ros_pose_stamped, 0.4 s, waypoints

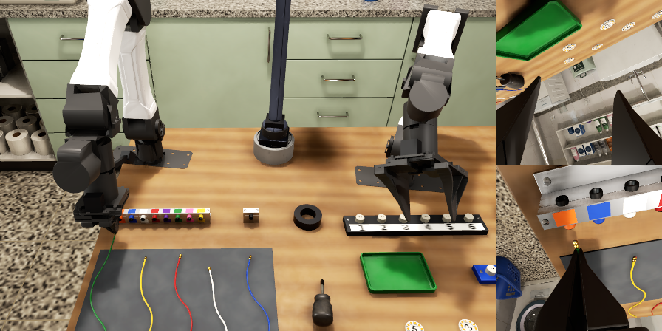R 327 -282 32, 28 5 -96, -16 99 1, 1. L 288 299 110, 80 1 -60, 36 79 50, 75. Camera 861 50 654, -77 -10 -63, -13 99 0
right_pose: {position: {x: 0.3273, y: -0.2821, z: 0.0316}, orientation: {x: -0.077, y: 0.987, z: 0.014, w: 0.142}}
right_gripper: {position: 0.0013}
left_pose: {position: {x: 0.2876, y: 0.2993, z: 0.1097}, orientation: {x: 0.290, y: 0.845, z: 0.152, w: 0.422}}
left_gripper: {position: 0.0750}

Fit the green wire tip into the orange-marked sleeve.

right_pose: {position: {x: 0.3176, y: -0.2847, z: 0.0299}, orientation: {x: -0.071, y: 0.987, z: 0.008, w: 0.145}}
right_gripper: {position: 0.0000}
left_pose: {position: {x: 0.2876, y: 0.2993, z: 0.1097}, orientation: {x: 0.290, y: 0.845, z: 0.153, w: 0.422}}
